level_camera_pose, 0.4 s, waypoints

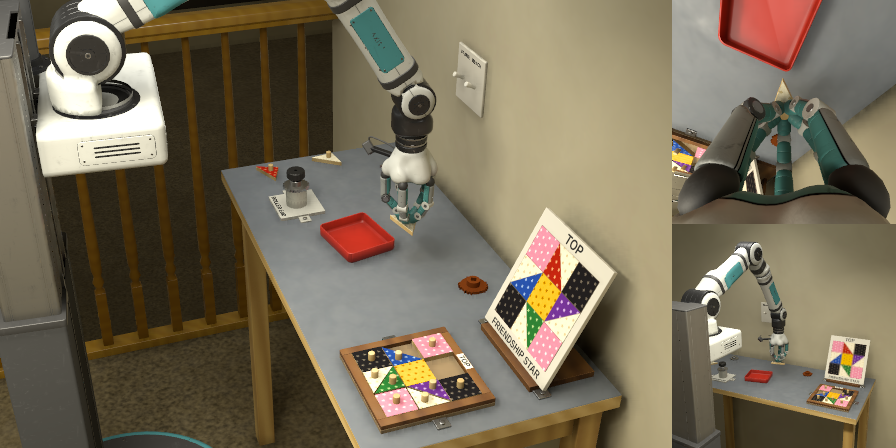R 137 960 1585, -1 100 0, 100 1 -3, 7, tips 0 -11 147, 11 -3 147, 7 9 147, -7 9 146, -10 -3 147. Base. Camera 1060, 0 53 85, 100 0 0
R534740646499600500600501497007t500500500i500500500m500500500r500500500l500500500 B500500500

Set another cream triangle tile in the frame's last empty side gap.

R543740610500600500589500454000t500511493i484505489m489486489r509487490l517506489
